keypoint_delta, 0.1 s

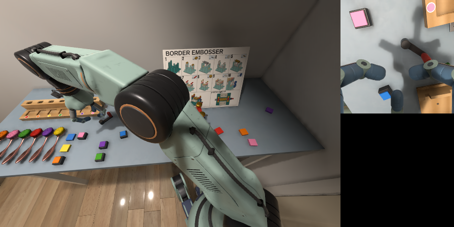R -335 410 296, 0 100 1, 63 -1 78, 35, tips 0 -26 132, 22 13 132, -22 13 132. Base. Camera 507, 0 80 60, 100 0 0

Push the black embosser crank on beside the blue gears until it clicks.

R501499500497500496503500503t500500500i500500500m499500500 B521515500
